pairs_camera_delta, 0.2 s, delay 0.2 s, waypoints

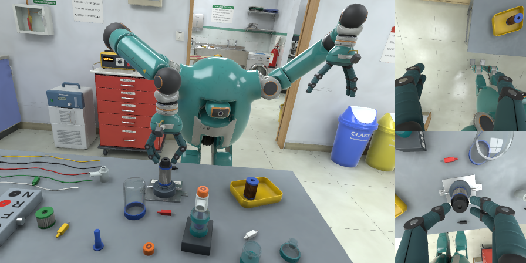R -97 81 740, -8 92 39, -99 -11 7, 35, tips 0 -27 145, 12 25 147, -12 26 146. L 464 -142 848, -8 92 39, -100 -7 -6, 126, tips 0 75 145, 12 -74 147, -12 -74 147. Base. Camera 500, 8 -92 -39

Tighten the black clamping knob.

R: position x=+0 y=+1 z=+1 rotation rx=+4.3 ry=-47.3 rz=-20.2 grip=+1 thumb thumb_x=+0 thumb_y=+0 thumb_z=+1 index index_x=+0 index_y=+0 index_z=+0 middle middle_x=+0 middle_y=+0 middle_z=+0 | L: position x=+0 y=+0 z=+0 | base forward=+0 left=+0 turn_left=+0.0
